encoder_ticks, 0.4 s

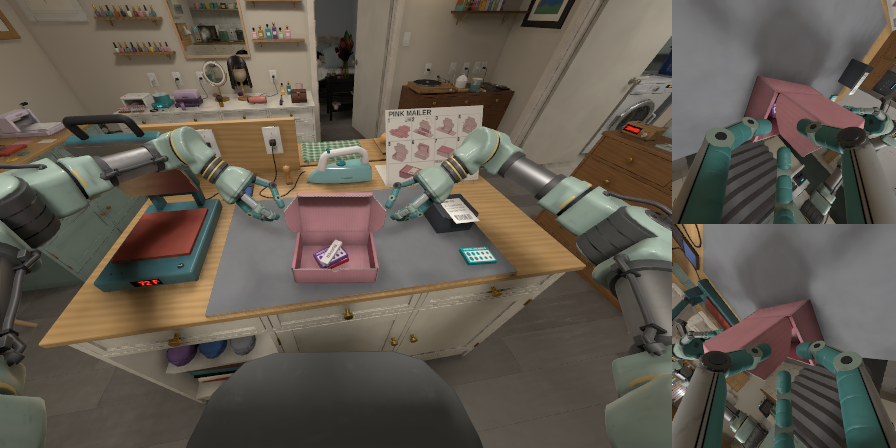R joints 81 44 -74 76 -85 95 -36, 558 -166 1021, -9 72 -69, -82 -45 -36, 34, tips 0 -25 147, 22 12 147, -21 12 146. L joints 96 42 -101 74 -62 82 -41, 563 153 1022, -10 -72 -69, 81 -46 36, 34, tips 0 25 146, 21 -12 146, -21 -12 146. Torso joints 363. Base. Head -1 43. Camera 110 -1 1403, 73 -1 -69, -2 -100 0
2973,2548,1208,2910,1087,3128,1636,34,0,-25,147,22,12,147,-21,12,146,3144,2530,894,2895,1344,2981,1578,34,0,25,146,21,-12,146,-21,-12,146,363,0,0,2048,2037,2537

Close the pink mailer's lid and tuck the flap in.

2944,2554,1258,2916,1115,3083,1435,44,0,-31,147,25,15,147,-26,15,146,3103,2547,966,2902,1359,2948,1375,45,0,31,147,27,-15,146,-27,-15,146,363,0,0,2048,2036,2536
